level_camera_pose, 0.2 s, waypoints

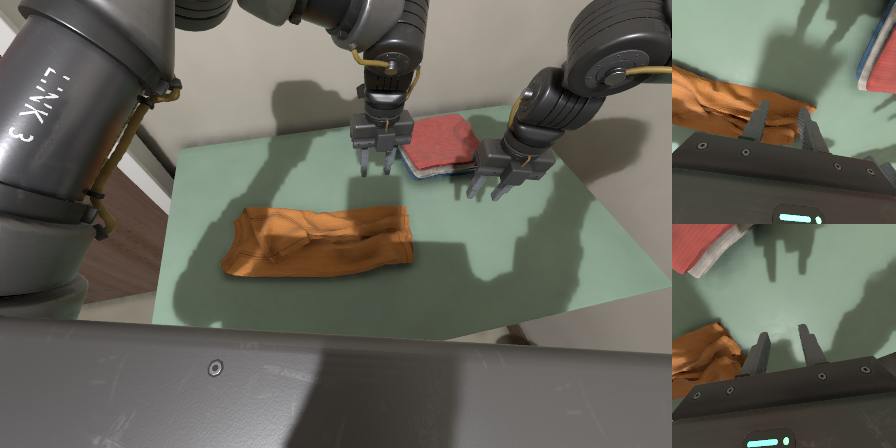R 310 421 326, 0 100 -1, 99 0 -13, 40. L 87 417 389, 2 99 -13, 99 -1 11, 41. Base. Camera 528, 0 86 51, 100 0 0
R577605332500600499599500487040 L522604347502599487599499511041 B500500500

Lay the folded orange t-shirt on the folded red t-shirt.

R578605331500600500599500487040 L522604346502599488599500511041 B476501463
